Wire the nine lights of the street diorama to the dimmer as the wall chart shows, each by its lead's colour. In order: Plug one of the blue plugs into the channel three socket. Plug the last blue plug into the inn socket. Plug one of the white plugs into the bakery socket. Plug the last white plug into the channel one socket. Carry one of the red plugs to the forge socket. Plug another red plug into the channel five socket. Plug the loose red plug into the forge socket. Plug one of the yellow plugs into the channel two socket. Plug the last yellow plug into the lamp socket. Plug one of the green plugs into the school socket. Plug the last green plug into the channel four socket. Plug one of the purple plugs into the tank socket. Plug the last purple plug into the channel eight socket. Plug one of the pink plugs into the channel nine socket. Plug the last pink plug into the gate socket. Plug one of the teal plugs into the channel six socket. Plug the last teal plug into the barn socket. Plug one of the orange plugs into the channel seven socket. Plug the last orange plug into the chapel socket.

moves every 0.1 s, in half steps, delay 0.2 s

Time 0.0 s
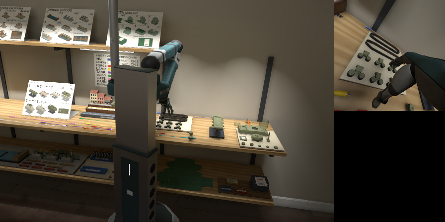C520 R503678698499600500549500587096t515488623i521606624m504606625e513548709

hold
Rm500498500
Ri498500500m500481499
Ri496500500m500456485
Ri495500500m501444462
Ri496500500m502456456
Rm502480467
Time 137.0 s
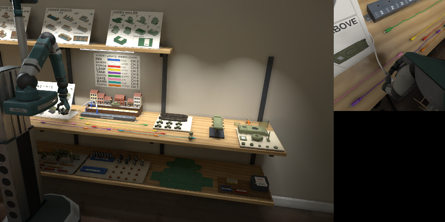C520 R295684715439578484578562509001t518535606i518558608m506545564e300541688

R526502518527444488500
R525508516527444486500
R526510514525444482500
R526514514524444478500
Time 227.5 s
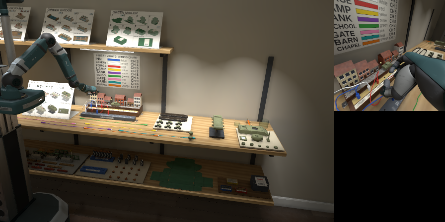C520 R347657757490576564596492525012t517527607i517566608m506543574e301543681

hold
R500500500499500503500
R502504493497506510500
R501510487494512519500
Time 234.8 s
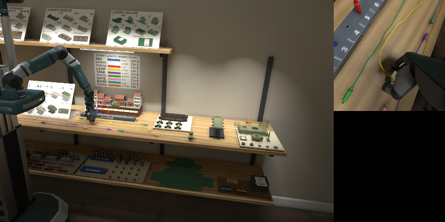C520 R346697719443580517577560478001t518535606i519557608m506545563e319561683

R499496509513444478500
R497496510511444477500
R496498508510444475500
R495498508509444473500
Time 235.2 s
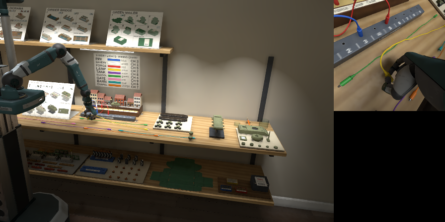C520 R346696720452588503586547518001t518535606i519557608m506545563e317559682

R495498508507444472500
R495498508506446470500
R495500508503448469500
R495502508503448467500
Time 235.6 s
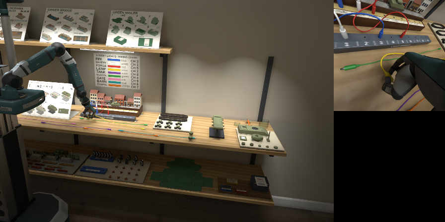C520 R346696722476597490577525559001t518535606i519557608m506545563e315557683

R494502507502448465500t500504499i501495497
R493504505499448464500i501494497
R495506504499452462500t500505498
R498512505497456465500t500503499i501496498
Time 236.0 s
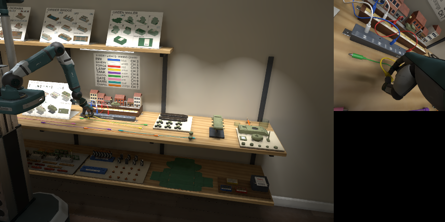C520 R346697723507599487553507584001t518535606i519557608m506545563e314558685

R501522502498466471500t499502499i500497498m500500501
R506534498499478479500m500499502
R509536496m500499503
R511530496500500496500
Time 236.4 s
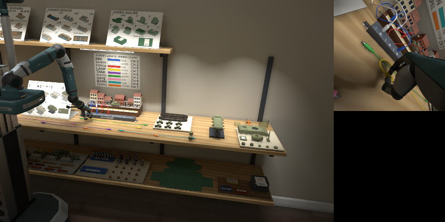C520 R347701723528595489535501594001t518534606i518557608m506545564e315563688

R507516497
R502506499499500498500t500502500i500498499
R498500501497492493500t500501500i500499500
R498500501496484484500t500499500i500501500m500500499
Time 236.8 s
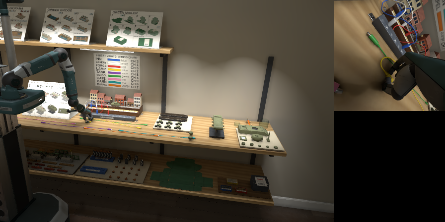C520 R349705723530595489534500594001t517534606i518557608m506544566e317567689

R498502501495476476500t500497500i500502500
R500502500493470471500i500502500
R499502498492468467500
R499502498492470467500
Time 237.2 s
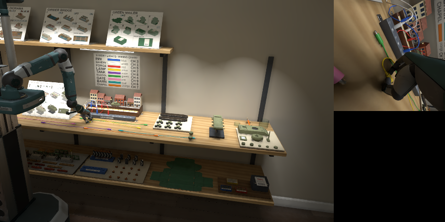C520 R349705723546589492518499598004t517532606i518559607m506544565e316569690

R500504500491474471500
R500504500493480477500t500505500i500496501m500499510
Ri500496501
R499504498499496496500t500503500i500498501m500500508
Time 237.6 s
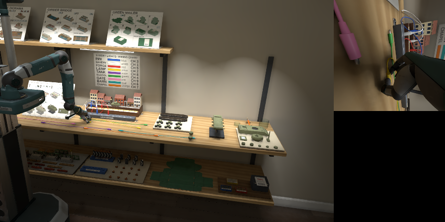C520 R350705723564576498500503600004t517532607i518559607m506544566e316573692

Rt501501498i500500499m500501502
Rt501503497i500498498m500500498
Rt501505496i501496497m500500497
R499504498499498498500t501505498m500500497
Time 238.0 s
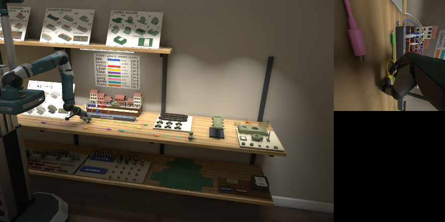C520 R350705723566575499498503600002t517533606i518558607m506543574e316573692

R499504498500488478500i501495498m500500497
R499504496502478461500m500500497
R499504496503484467500i501495499m500500497
Rm500500497
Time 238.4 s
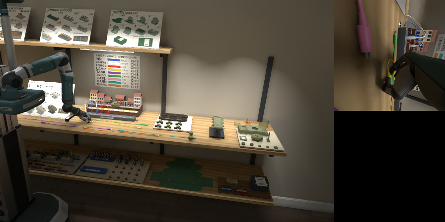C520 R350704724578562507489504599001t518534606i519558607m507543569e317578694

hold
Rm500500497
Rt501506497i501494497m500500497
Rt501509496i501492496
R502500499i501491496m500501498
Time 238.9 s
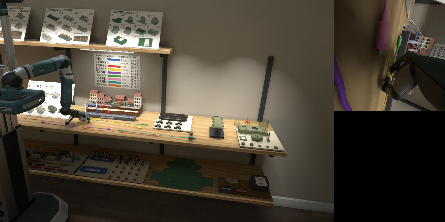C520 R350704724580560508488503599001t518534606i519557607m507543565e317580694

R500488500t501510496
R500472500t501510495m500501499
R500456500505504507500t500507497i501494497m500501499
R502444499509510514500t501504498i501496498
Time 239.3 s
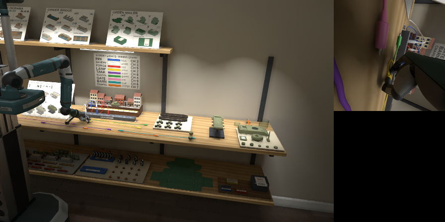C520 R350702724580560508488503599001t518534607i519557607m507544564e317577694

R503448501519520523500
R503458501527528533500t501504498
R503468501531532537500
R503472501532534539500
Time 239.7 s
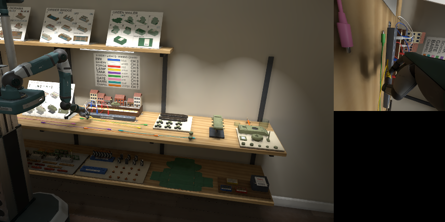C520 R350692724570571506502490599002t518534607i519557607m507545563e315566690

R503474501533534541500
R504474500534536539500
R504478499534536539500
R502480499534536539500
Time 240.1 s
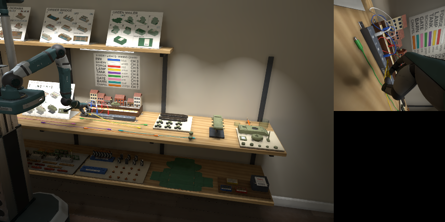C520 R350687724551585509528473592002t518534607i519557607m507545563e314559686

R502482499534536539500
R501482497534536539500
R503482497534536539500t500506497i501495498
R503482497535536536500i501494497
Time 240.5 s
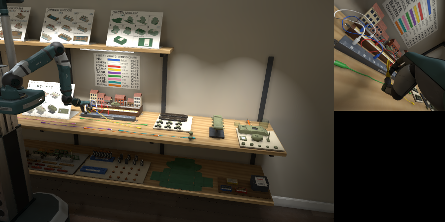C520 R349683724526594524563465569002t518534607i519557607m507545563e314556683

R501484497535536536500t500504498i500496498
R500486496535536536500t500505497i500495497
R501484497535536536500t500504498i500496498
R501484497535536536500t501506497i501495497
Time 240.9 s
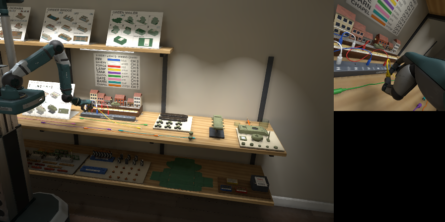C520 R349679725511591540584470544002t517534607i519557607m507545563e314553681

R500486496532532533500t501507497i501494497
R500490496528528530500t501508496
R499492498522522524500t500507497
R499494498517518517500t500504498i501496498
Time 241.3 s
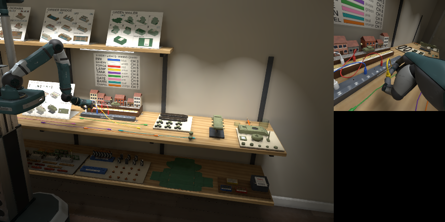C520 R349676725501578562598488513002t518534607i519557607m507545563e314552680

R499496498510510509500
hold
hold
R500500500500500500500
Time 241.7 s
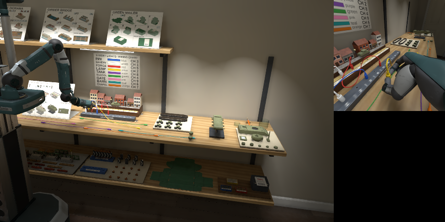C520 R348675725500573568600496504002t517534607i519557608m507545563e314552680

B494500500
B481500500
B465500500
B453500500
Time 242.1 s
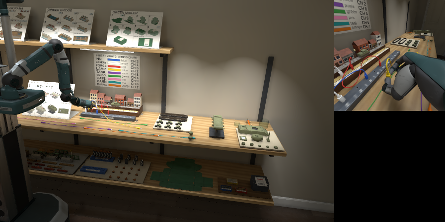C520 R347675725500573568600496504002t517534607i519557608m507545563e311552680

B445500500
B443500499
B446500499
B455500499
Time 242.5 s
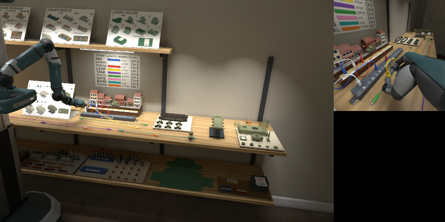C520 R327675728500573568600496504002t517534607i519557608m507545563e289552683

B466500500
B482500500
hold
hold
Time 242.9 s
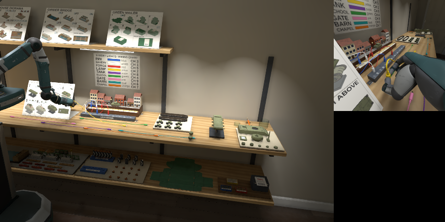C520 R309674731500573568600496504002t517534607i519557608m507545563e275552686

hold
hold
hold
hold
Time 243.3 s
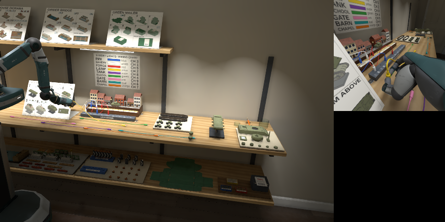C520 R309675731500573568600496504002t517534607i519557608m507545563e275552686

hold
hold
hold
hold
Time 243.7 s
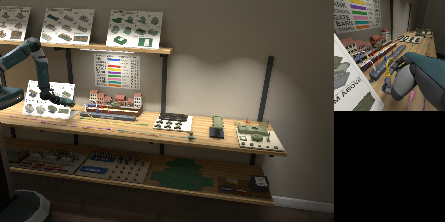C520 R309675731500573568600496504002t517534607i519557608m507545563e275552686

R517494511
R535490525
R551484539500502500500
R564480544
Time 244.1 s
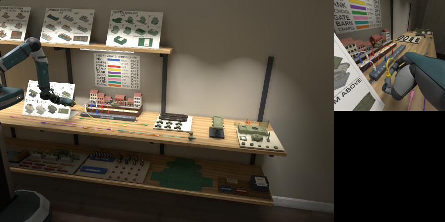C520 R313674733500573568600496504002t517534607i519557608m507545563e275551685

R579476551500504500500t501505498
R590476558t501506497i501495497
R596486562500504500500t501507496i501494496
R593502561t501508496i501493496
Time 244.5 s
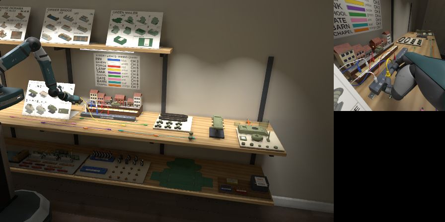C520 R329669745501573568600496502002t517534607i519557607m507545563e276552685

R567538552t501509495i501492495
R536572540499498498500t502510495i502491495
R515582524
R504574511t501510495
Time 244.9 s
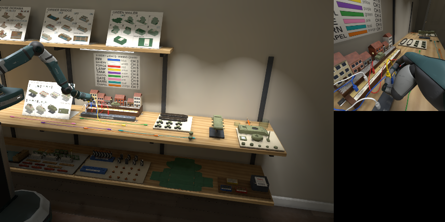C520 R342674756501573568600497501002t517534607i519557607m507545563e281564689

R501558502502500499500
R501540497i500492496
R501522497t500506497i499495498
Ri499496498
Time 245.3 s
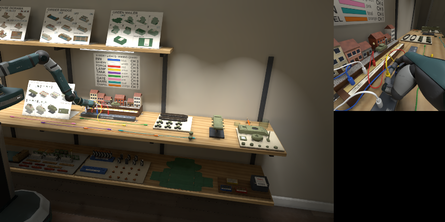C520 R343688759501573568600496502002t518534607i520556607m507545563e284576692

hold
hold
hold
hold
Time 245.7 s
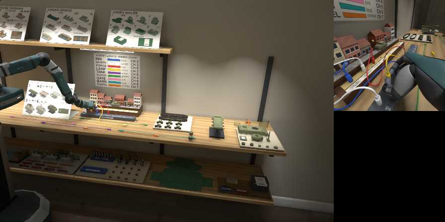C520 R343690758502573568600496502002t517534607i518557608m507545563e284577692

hold
hold
hold
hold
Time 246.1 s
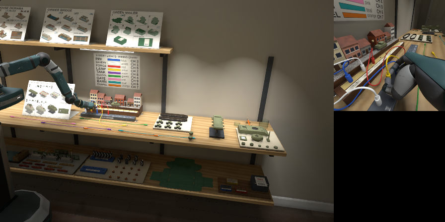C520 R343690758502573568600496502002t517534607i518557608m507545563e284577692

hold
R500504500497498499500
R500506500493496498500
R500508500493496498500
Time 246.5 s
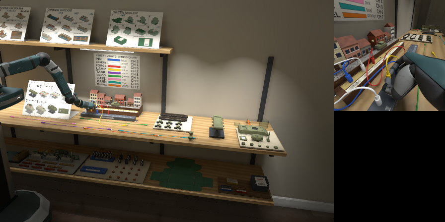C520 R343690758502573568600496502002t517534607i518557608m507545563e284577692

R502508499493496498500
hold
hold
hold
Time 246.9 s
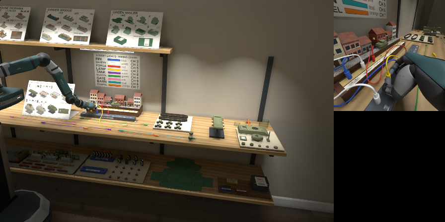C520 R344692758500576564600495506002t517534607i518557608m507545563e285577693

R498504501
R499508503
R499510503
R500508500
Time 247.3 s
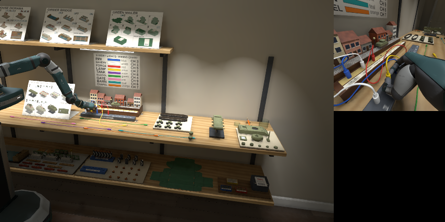C520 R343693758500576564600495506002t517534607i518557608m507545563e285578693

R500506496
R500506496t501507497i501494497
Rt501508496i502493496
R499504498t501509496i502492496
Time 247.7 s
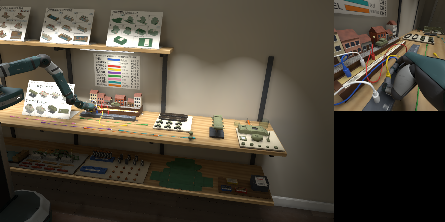C520 R344694758501576564600494506002t518534607i518557608m507545563e285579693

Rt501510495i502491496
Rt500511494i501490495
hold
hold
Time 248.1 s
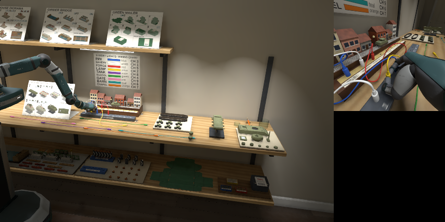C520 R344694758501576564600495506002t518534607i520556608m507545563e285579693

hold
hold
Rt501514493i502489494
R499504498t502519489i504484490
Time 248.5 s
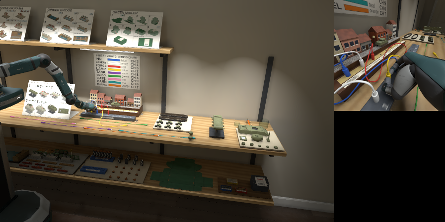C520 R344694758501576564600495506002t518534607i519557608m507545563e285579693

R499506496i504483489
R499508496t502520488
R499512498
R499514498
R499514498
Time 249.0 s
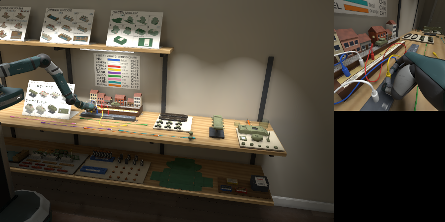C520 R344694758501576565600494505002t518534607i519557608m507545563e285579693

R499516496
R499516498
R499518498
R499518498
